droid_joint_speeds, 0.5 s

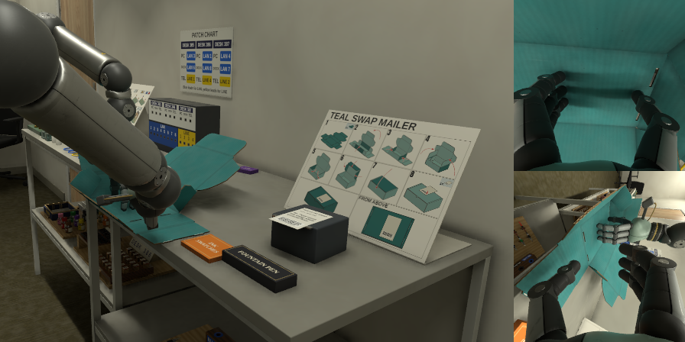R joints 69 78 -106 112 -5 30 44, 471 -193 83, 28 89 -37, -5 39 92, 58, tips 0 -39 145, 23 37 146, 0 37 146, -23 38 147. L joints 96 12 -116 91 -65 6 79, 518 38 19, 0 -1 -100, 0 100 -1, 99, tips 0 60 145, 23 -57 147, 0 -57 147, -23 -57 147. Torso joints 750. Base. Camera 82 -1060 367, 61 76 -22, 78 -62 4

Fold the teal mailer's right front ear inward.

[-0.14, 0.00, -0.03, 0.31, 0.08, -0.42, 0.18, 0.53, 0.000, 0.000, 0.000, 0.000, 0.000, 0.000, 0.000, 0.000, 0.000, 0.000, 0.000, 0.000, -0.01, 0.00, 0.00, -0.01, 0.01, 0.00, -0.01, 0.21, 0.000, 0.000, 0.000, 0.000, 0.000, 0.000, 0.000, 0.000, 0.000, 0.000, 0.000, 0.000, 0.003, 0.000, 0.000, 0.000]
